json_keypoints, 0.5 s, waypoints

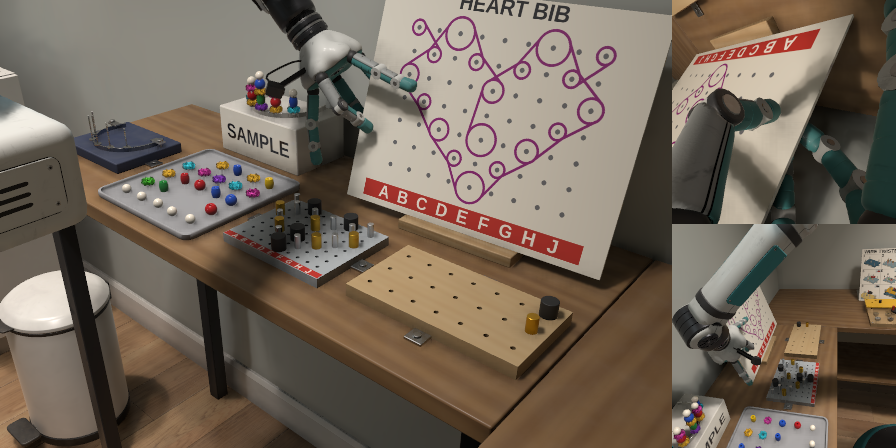R 713 77 930, 14 -66 -74, 96 27 -6, 20, tips 0 -18 146, 99 -32 140, 10 14 146, -11 14 147, -100 -33 140. Base. Camera -46 -557 1280, 64 60 -47, 68 -73 -1
{"arm": {"points": [696.2, 156.0, 1018.5, 693.7, 71.6, 931.0, 731.8, 82.3, 928.6], "thumb": [0.0, -18.5, 146.2], "index": [99.0, -32.1, 140.0], "middle": [10.4, 13.7, 146.0], "ring": [-11.0, 13.9, 146.5], "little": [-100.3, -32.9, 139.6]}, "base": [0.0, 0.0, 0.000]}

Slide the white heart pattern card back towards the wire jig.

{"arm": {"points": [697.0, 159.8, 1020.8, 689.9, 73.5, 934.2, 737.4, 87.0, 931.0], "thumb": [0.0, -23.0, 146.3], "index": [111.7, -36.6, 129.7], "middle": [13.8, 18.2, 146.2], "ring": [-13.4, 18.3, 146.6], "little": [-111.3, -36.2, 131.2]}, "base": [-0.6, -0.2, 0.000]}
